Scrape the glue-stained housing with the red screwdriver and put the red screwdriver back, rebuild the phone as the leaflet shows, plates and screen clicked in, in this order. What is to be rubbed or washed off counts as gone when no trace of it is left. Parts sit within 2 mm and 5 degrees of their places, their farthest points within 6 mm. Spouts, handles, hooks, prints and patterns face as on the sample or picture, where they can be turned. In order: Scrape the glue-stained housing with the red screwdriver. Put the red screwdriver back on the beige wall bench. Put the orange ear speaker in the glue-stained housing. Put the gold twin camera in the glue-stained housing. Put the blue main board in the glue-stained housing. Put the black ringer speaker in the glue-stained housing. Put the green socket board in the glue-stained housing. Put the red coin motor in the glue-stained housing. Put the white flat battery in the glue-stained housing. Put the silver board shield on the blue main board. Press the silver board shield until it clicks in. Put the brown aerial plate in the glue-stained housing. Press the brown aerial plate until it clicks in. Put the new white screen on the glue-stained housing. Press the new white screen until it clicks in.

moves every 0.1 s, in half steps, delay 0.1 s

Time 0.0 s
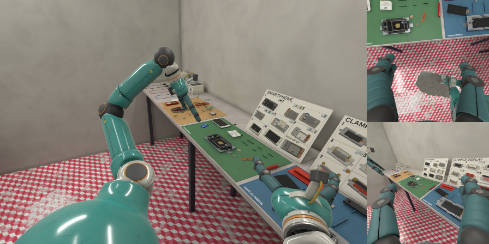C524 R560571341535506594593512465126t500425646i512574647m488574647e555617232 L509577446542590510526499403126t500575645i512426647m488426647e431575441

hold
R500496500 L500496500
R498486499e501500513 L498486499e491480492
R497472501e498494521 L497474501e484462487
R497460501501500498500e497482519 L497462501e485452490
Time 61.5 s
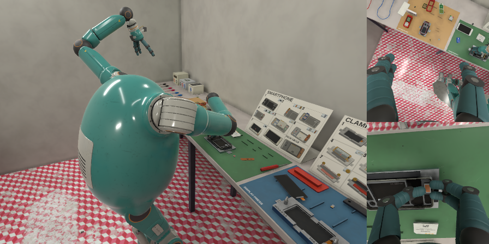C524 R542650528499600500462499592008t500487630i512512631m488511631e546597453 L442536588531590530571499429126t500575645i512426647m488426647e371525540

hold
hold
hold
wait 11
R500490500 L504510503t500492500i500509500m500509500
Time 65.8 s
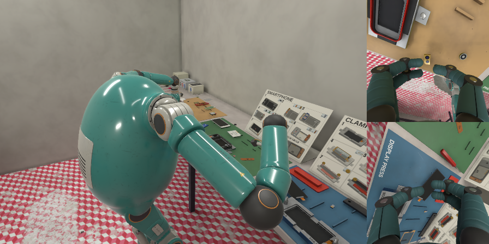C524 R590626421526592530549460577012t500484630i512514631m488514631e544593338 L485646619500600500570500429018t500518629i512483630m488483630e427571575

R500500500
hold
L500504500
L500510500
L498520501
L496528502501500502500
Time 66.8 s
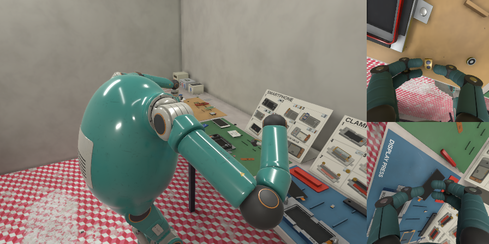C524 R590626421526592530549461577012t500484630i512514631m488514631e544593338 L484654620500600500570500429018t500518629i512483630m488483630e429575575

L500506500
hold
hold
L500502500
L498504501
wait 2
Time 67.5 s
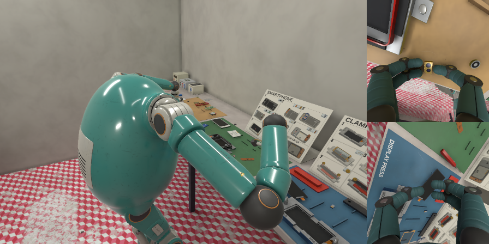C524 R590626421526592530549460577012t500484630i512514631m488514631e544593338 L484655620500600500570500429018t500518629i512483630m488483630e429576575

L498502501497500499500
Li500499501
hold
Lm500499501
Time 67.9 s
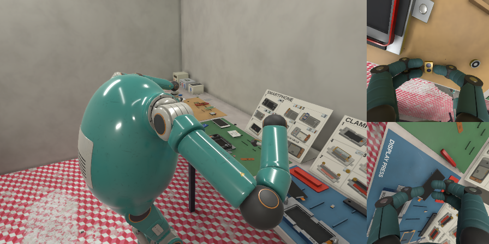C524 R590626421526592530549460577012t500484630i512514631m488514631e544593338 L484655620500600499570499429019t500519629i512483630m488483630e429576575

hold
Lt500501501
Lt500496501i500503501m500504501
Lt500495500i500504500m500505500
Lt500495500i500505500m500505500
Lt500496500i500505500m500505500
Lt500501500i500501500m500501500
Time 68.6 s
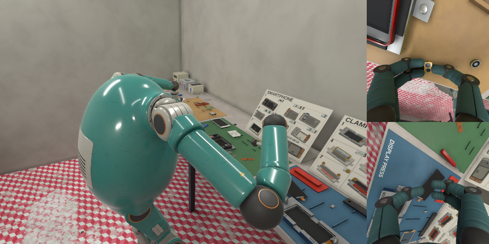C524 R590626421526592530549460577012t500484630i512514631m488514631e544593338 L484655620500600499570499429011t500514630i512487631m488487631e429576575

Lt500499498i500501499m500502499
hold
Lt500497498i500502499m500502499
Lt500497499
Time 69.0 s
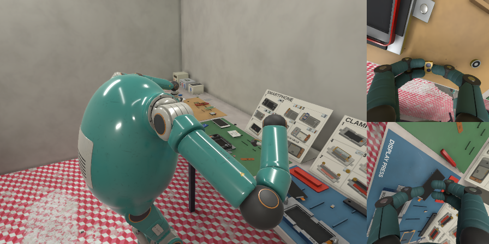C524 R590626421526592530549460577012t500484630i512514631m488514631e544593338 L484655620500600499570499429010t500515629i512487630m488488630e429576575

hold
hold
L500494500
L500482500
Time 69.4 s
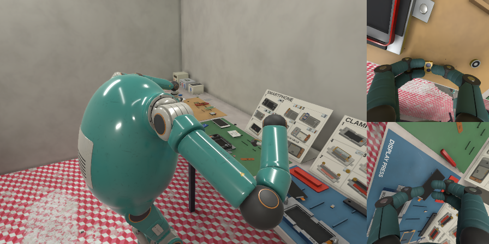C524 R590626421526592530549461577012t500484630i512514631m488514631e544593338 L484655620500600499570499429010t500514629i512487630m488488630e428576575

L501460502501500497500
L500444500504500494500
L497438499511500481500
L497440499518500469500
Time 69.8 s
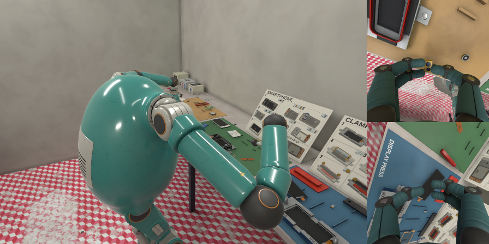C524 R590626421526592530549460577012t500484630i512514631m488514631e544593338 L484642620510599505570497429009t500514629i512487630m488488631e421569575

L495448498520500465500
L496460497519500466500
L499474498514500475500
L499484498508500485500
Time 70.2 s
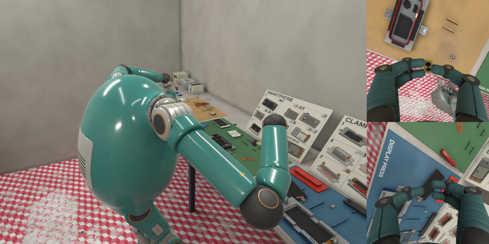C524 R590626421526592530549460577012t500484630i512514631m488514631e544593338 L484635620530594518569491428009t500514629i512487630m488488631e405561573

L500492500503500492500
hold
hold
hold
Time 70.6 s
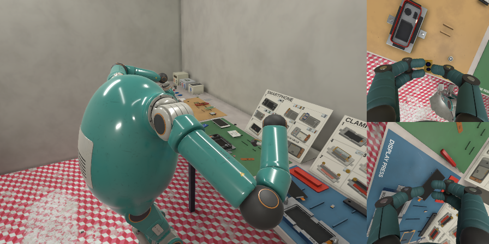C524 R590626421526592530549460577012t500484630i512514631m488514631e544593338 L484634620532593518568490428009t500514629i512487630m488488631e403560572

B500497502
Lm500503499 B501493505
B502488509
B503482513
B504478517
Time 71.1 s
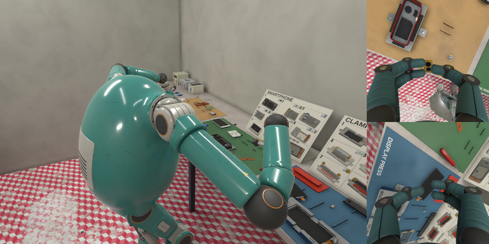C524 R593626421526592531547461579012t500484630i512514631m488514631e550593337 L483634617532593519570490430009t500514629i512488630m488488631e403560568

B505474520
B506471523
B506467525
B506465526
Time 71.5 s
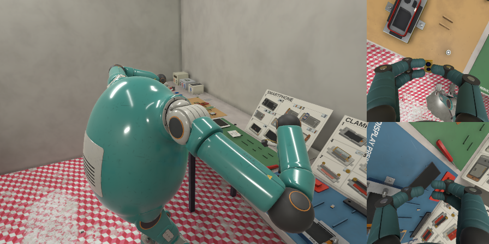C524 R602626422524592532543461581012t500484630i512514631m488514631e567593335 L480634612531593521574490434009t500514629i512488630m488488631e404560555

B506464527
B507463528
B507463528
B507465527
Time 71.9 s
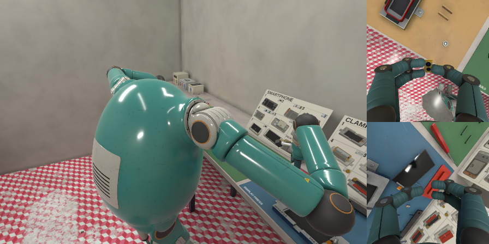C524 R615626423521592534536461585012t500484630i512514631m488514631e587593334 L478634602529593523579490440009t500514629i512488630m488488631e407560540

B506466526
B506468525
B505470523
B505474520
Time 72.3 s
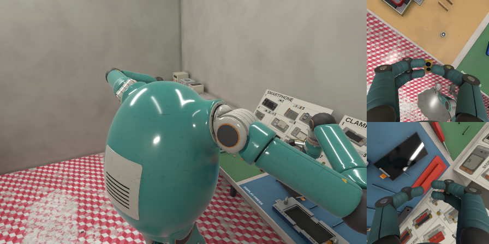C524 R627626426518592535529461587012t500484630i512514631m488514631e605593335 L477634593527593525584490446009t500514629i512488630m488488631e410560526

B504478517
B503483513
B502487510
B501492506
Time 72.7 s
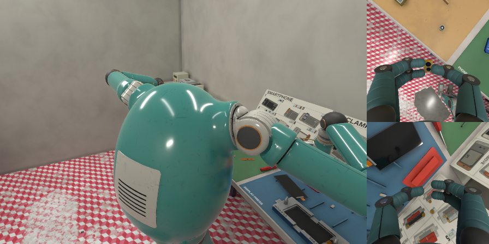C524 R635627428516592536525461588012t500484630i512514631m488514631e616593336 L476634588526593527586490450009t500514629i512488630m488488631e413560519

hold
hold
hold
hold
